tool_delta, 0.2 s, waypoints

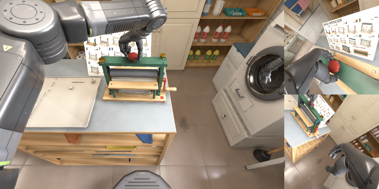R 395 276 264, 0 100 0, -34 0 94, 33, tips 15 23 125, 24 70 126, 6 71 126, -10 40 66, -21 39 60. L -44 338 510, 0 100 0, 80 0 -59, 55, tips 15 -12 124, 24 -82 126, 7 -82 125, -10 -40 66, -21 -39 59. Base. Head 0 50. Camera 1438, 0 77 64, 100 0 0

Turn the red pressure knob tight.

R500500500500500500501t500500500r500500500l500500500 L501500500500500500497t500497500i500503500m500503500r500500500l501501499 B500500500
